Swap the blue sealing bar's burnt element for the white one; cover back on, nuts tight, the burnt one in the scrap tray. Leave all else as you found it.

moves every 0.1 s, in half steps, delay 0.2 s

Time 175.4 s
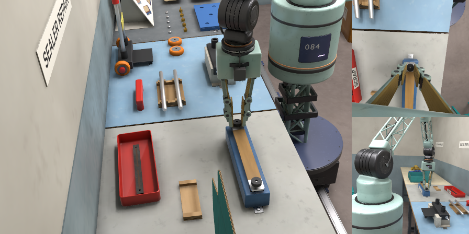C537 R529702509500600500600500490025e561516562

R500500498500584500500
R500500498500584500500
R498500498500584500500
R498500498500586500500
R500500498500586500500
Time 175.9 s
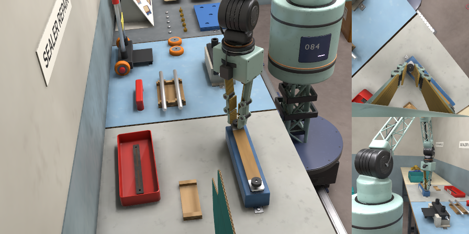C537 R529702509500600500565500424025e561516562

R500500498500584500500
R500500498500584500500
R498500498500586500500
R500500498500586500500
R500500498500586500500
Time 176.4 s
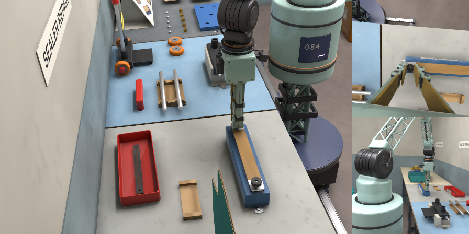C537 R529702509500600500494500400025e561516562

R500500498500584502500
R500500498500584502500
R500500498500584500500
R498500500498584498500
R498500500498586500500
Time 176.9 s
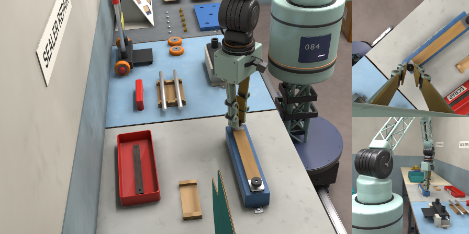C537 R529702509499600501426500433025e561516562

R500500500500586500500
R500500498500584502500
R500500498500582500500
R500500498500566500500
R500500500500534500500
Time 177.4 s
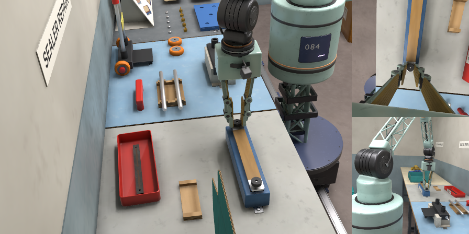C537 R529702509500600500400500503025e561516562

hold
hold
R500500498500500500511
hold
hold
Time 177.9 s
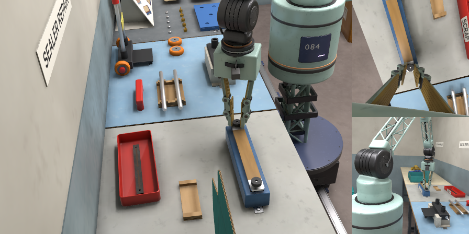C537 R529702509500600500405500532025e560516562

hold
R500500502500494500500
R500500502500466500500
R500500500500434500500
R500500500500418500500
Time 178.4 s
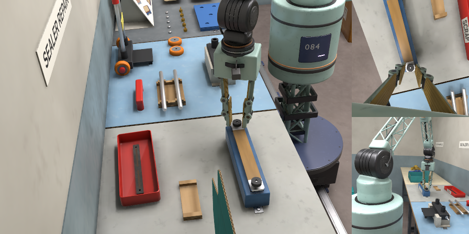C537 R529702509500600500404500529036e561516562

R500500500500416500500
R500500500500416500500
R500500500500416500500
R500500500500418500500
R500500500500418500500
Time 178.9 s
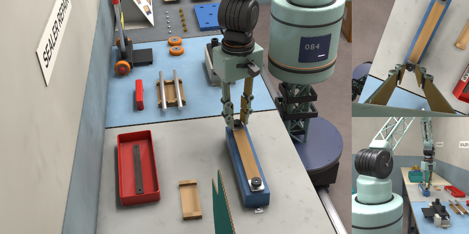C537 R529702509500600500410500456036e561516562

R500500500500416500500
R500500500500416500500
R500500500500418500500
R500500500500418500500
R500500500500416500500
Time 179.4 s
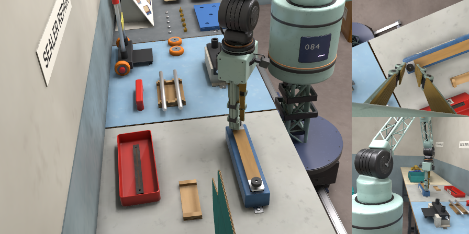C537 R529702509500600500465500406036e561516562

R498500500500416500500
R498500500500416500500
R500500500500418500500
R502500500500416500500
R500500500500416500500
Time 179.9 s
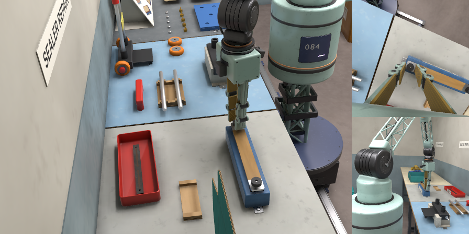C537 R529702509500600500539500408036e561516562

R500500500500416500500
R500500500500418500500
R500500500500418500500
R500500500500418500500
R500500500500416500500
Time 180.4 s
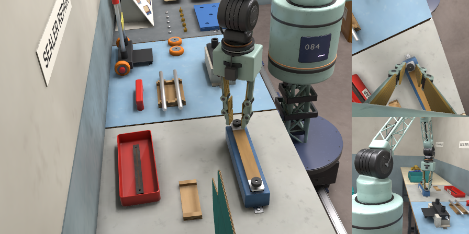C537 R529702509500600500592500461036e561516562

R500500500500416500500
R500500500500416500500
R500500500500416500500
R500500500500418502500
R500500500500418502500
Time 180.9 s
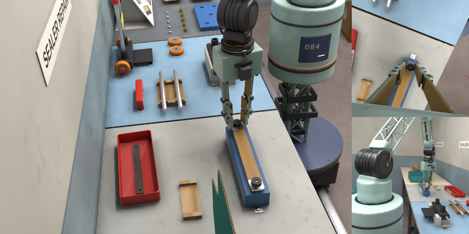C537 R529702509500600500593500536036e560516562

R500500500500418500500
R500500500500418500500
R500500500500428500478
R500500500500456500500
hold
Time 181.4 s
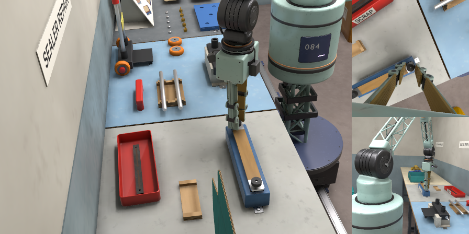C537 R529702509500600500544500590036e561516562

R500500500
hold
hold
R500500498500512500500
R500500498500542500500
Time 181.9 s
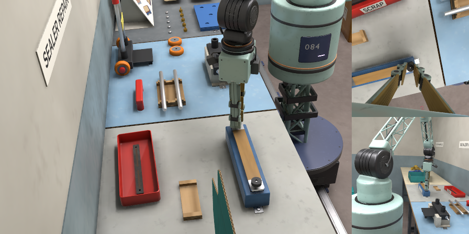C537 R529702509500600500532500595025e560516562

R500500498500570500500
R500500498500582500500
R500500498500584500500
R500500498500586500500
R500500498500586500500
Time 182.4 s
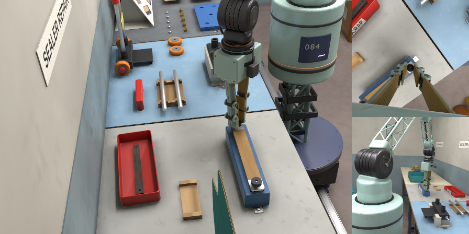C537 R529702509500600500573500569025e560516562

R500500498500586500500
R500500498500586500500
R500500498500584500500
R500500498500584500500
R500500498500586500500
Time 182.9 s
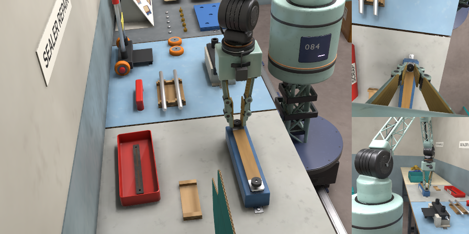C537 R529702509500600500600500499025e561516562

R500500498500586500500
R498500498500586500500
R498500498498586500500
R498500498498586500500
R498500498500586500500
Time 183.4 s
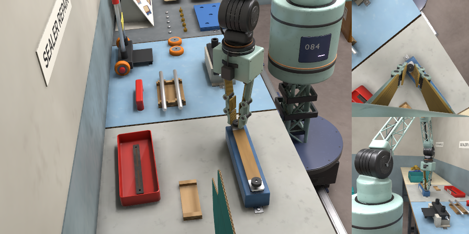C537 R529702509500600500571500430025e561516562

R498500498500584500500
R498500498498586500500
R498500498498584500500
R498500498500586500500
R498500498500586500500
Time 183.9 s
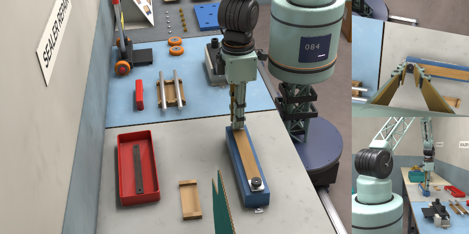C537 R529702509500600500503500400025e561516562

R498500498500586500500
R498500500500586502500
R498500500500584502500
R498500500500586500500
R498500500498586500500
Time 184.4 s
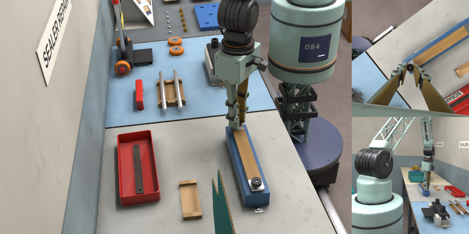C537 R529702509500600500433500426025e561516562

R498500500498586500500
R500500500500586502500
R500500500502588500500
R500502498500588500500
R498502500500574500500
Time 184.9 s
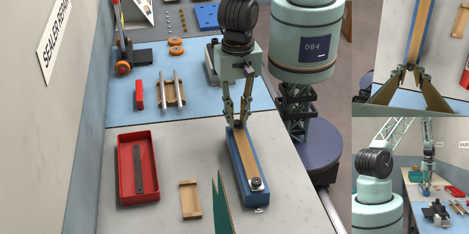C537 R529702509500600500400500491027e561516562

R500500500500540500500
hold
R500500500
hold
R500500500500502500519
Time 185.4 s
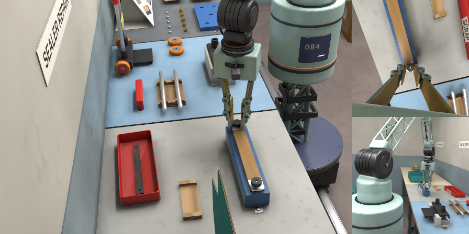C537 R529702509500600500405500532026e560517562

hold
hold
hold
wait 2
R500490500
R500472500
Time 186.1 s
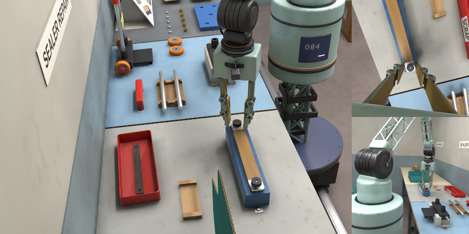C537 R529702509500600500405500533045e560517562

R503444506496500503540
R510420517491500505540
R518404530487500508540
R521400540483500510540
R521410540483498510540
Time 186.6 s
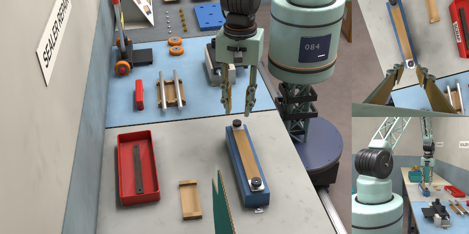C537 R530689511498600496405499533045e565508569

R519424536485500508540
R513448522491500505540
R508476511498500500540
R502496502502500500540
R498504498502500498540
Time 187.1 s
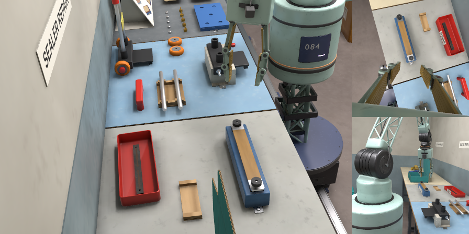C537 R535669520489598482406496533083e578489591

R500500500502500500540
R498500500502500500540
R502500498500500500540
R500500500500500500538
hold
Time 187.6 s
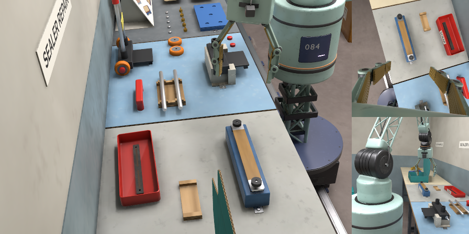C537 R535669520490598483406496533146e578489591

hold
hold
hold
hold
hold
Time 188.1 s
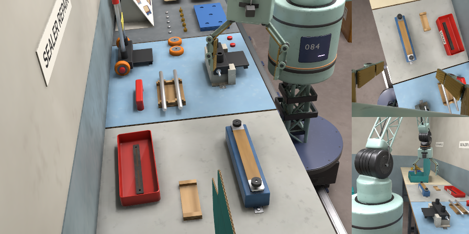C537 R535669520490598483406496533176e578489591

hold
hold
hold
hold
hold
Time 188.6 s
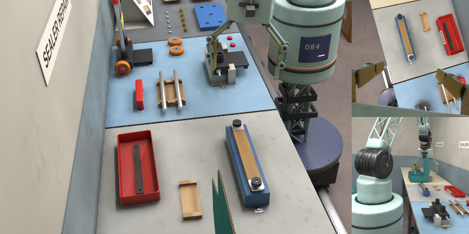C537 R535669520490598483406496533176e578489591

done
